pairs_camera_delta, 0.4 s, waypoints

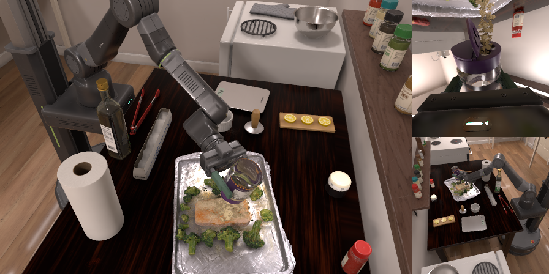R 89 118 762, 48 66 -58, 88 -33 35, 75. Base. Camera 786, 0 -73 -68

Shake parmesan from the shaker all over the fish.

position x=-4 y=+12 z=+2 rotation rx=-0.1 ry=+0.2 rz=+0.0 grip=-6 | base forward=+0 left=+0 turn_left=+0.0
